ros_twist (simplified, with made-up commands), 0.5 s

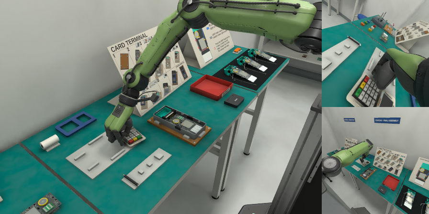R 391 -592 845, 0 0 -100, 100 2 0, 0, tips 21 44 80, 18 48 125, 6 44 75, -10 40 66. Base. Camera 804 -78 1443, -63 -52 -57, -64 77 0

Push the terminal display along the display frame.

twist: {linear: {x: 0.000, y: -0.001, z: -0.011}, angular: {x: 0.00, y: 0.00, z: 0.00}}
gripper: {position: 0.000}
thumb: {thumb_x: 0.000, thumb_y: 0.000, thumb_z: 0.000}
index: {index_x: 0.000, index_y: 0.000, index_z: 0.000}
middle: {middle_x: 0.000, middle_y: 0.000, middle_z: 0.000}
ring: {ring_x: 0.000, ring_y: 0.000, ring_z: 0.000}
cmd_vel: {linear: {x: 0.000, y: 0.000}, angular: {z: 0.000}}
